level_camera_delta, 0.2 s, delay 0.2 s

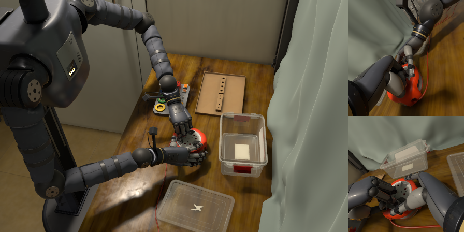R 11 1073 887, 31 49 81, 93 2 -37, 96, tips 26 -10 124, 28 102 125, 4 129 120, -15 129 112, -35 117 91. L -15 1069 918, 12 93 -34, -30 36 88, 0, tips 21 -44 80, 17 -52 126, 6 -44 75, -10 -40 66, -22 -38 60. Base. Camera 1123, -3 72 70, 100 4 0

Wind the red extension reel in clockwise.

R499516500498500504499t489502501i493500500m500500500r500500500l500500500 L561503523500500501500t500499500i500505499m500500500r500500500l500500500 B500500500
